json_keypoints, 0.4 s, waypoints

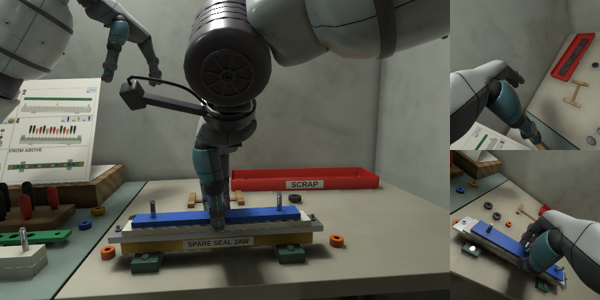R 560 53 75, 4 0 -100, 82 57 3, 26, tips 21 34 153, 34 81 155, 9 81 154. L 676 360 313, 0 0 -100, -100 0 0, 119, tips 21 14 152, 30 -130 154, 6 -130 154. Base. Camera 231 -173 242, 83 53 -17, 53 -85 -3
{"right": {"points": [555.0, 53.0, 194.9, 540.7, 40.1, 74.2, 578.6, 66.6, 75.8], "thumb": [21.4, 34.0, 153.1], "index": [33.9, 80.6, 154.7], "middle": [8.6, 80.7, 154.5]}, "left": {"points": [676.3, 360.1, 432.5, 606.7, 360.0, 312.6, 745.7, 360.0, 312.5], "thumb": [21.4, 13.5, 151.9], "index": [29.9, -129.6, 153.6], "middle": [5.8, -130.1, 154.5]}, "base": [0.0, 0.0, 0.000]}

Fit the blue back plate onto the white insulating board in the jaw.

{"right": {"points": [556.7, 53.0, 195.0, 541.1, 40.4, 74.5, 578.4, 66.4, 75.5], "thumb": [21.4, 33.0, 153.1], "index": [33.9, 80.7, 154.7], "middle": [8.7, 80.8, 154.5]}, "left": {"points": [676.4, 360.2, 431.5, 606.8, 360.1, 311.5, 745.8, 360.1, 311.4]}, "base": [-0.1, -0.1, 0.000]}
